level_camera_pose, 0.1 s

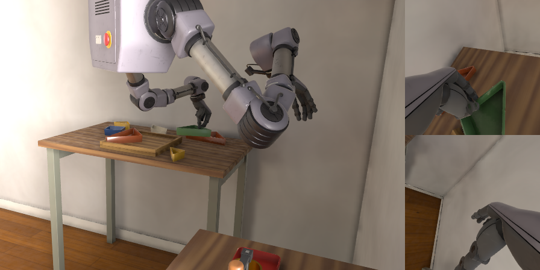R 275 186 1073, 10 97 -22, 82 5 57, 96, tips 15 -12 123, 26 105 124, 5 106 125, -16 106 122, -40 102 103. L 10 375 1763, -20 97 -16, -74 -26 -63, 0, tips 15 -39 124, 21 -53 125, 5 -52 125, -12 -42 56, -28 -40 51. Base. Camera 489, 1 23 97, 100 -5 0
R569547518510597478582505557096t500500500i500500500m500500500r500500500l500500500 L502594691480597484426474437000t500500500i500500500m500500500r500500500l500500500 B500500500

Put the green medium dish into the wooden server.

L492594695475596491409473467000t505465480i498519490m500516490l500501501
